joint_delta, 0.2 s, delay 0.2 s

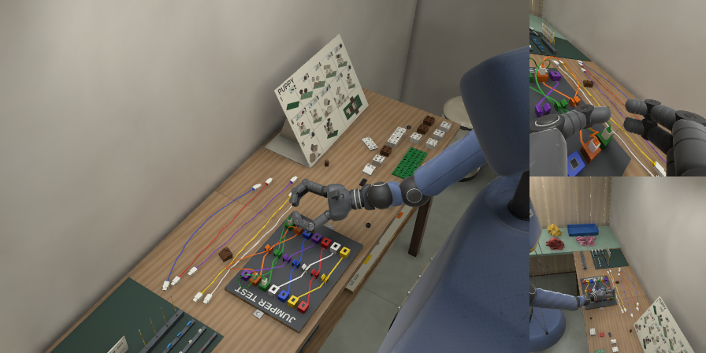R joints 48 68 -103 104 30 4 127, 718 -314 105, 75 61 -27, 66 -64 39, 19, tips 0 -21 159, 15 20 160, -15 20 160. Torso joints 843. Base. Camera -81 654 1445, 49 -52 -69, -73 -68 -1

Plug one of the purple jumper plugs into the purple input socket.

R627529527514164410424500t500501500i500499500m500499500 T501 B500500500
